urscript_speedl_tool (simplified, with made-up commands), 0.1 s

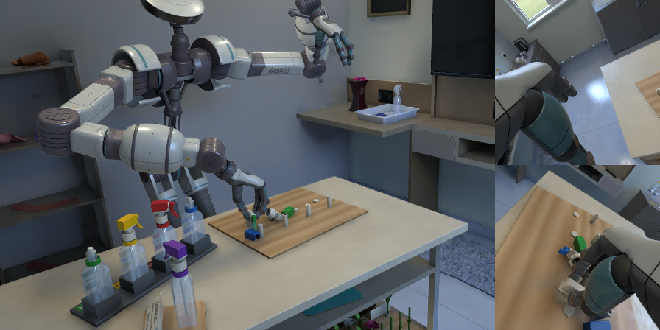R -43 596 1336, 0 100 1, 93 0 37, 10, tips 21 42 153, 33 73 154, 9 72 155. L 300 188 1769, 0 100 0, -68 0 73, 119, tips 21 14 152, 30 -130 154, 6 -130 154. Base. Camera 656, -3 31 95, 100 9 0

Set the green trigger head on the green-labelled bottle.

right: speedl(in_tool([-0.003, -0.015, -0.135, 0.00, 0.00, 0.00]), a=5)
right: rq_move(255)
right: set_thumb([0.000, 0.000, 0.000])
right: set_index([0.000, 0.000, 0.000])
right: set_middle([0.000, 0.000, 0.000])
left: speedl(in_tool([0.000, 0.000, 0.000, 0.00, 0.00, 0.00]), a=5)
left: rq_move(0)
left: set_thumb([0.000, 0.000, 0.000])
left: set_index([0.000, 0.000, 0.000])
left: set_middle([0.000, 0.000, 0.000])
set_base([0.000, 0.000, 0.00])
